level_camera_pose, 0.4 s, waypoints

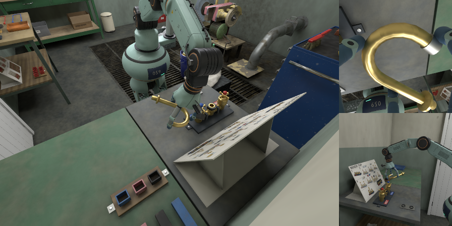R 35 465 435, -24 96 12, -96 -25 9, 108, tips 0 -54 148, 60 29 148, -59 28 148. Base. Camera 600, 0 72 69, 100 0 0
R509616359476596512404475509108t500500500i500500500m500500500 B500500500

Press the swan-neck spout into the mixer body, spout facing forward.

R515605365455588514422469446093t500504500i475493501m525494500
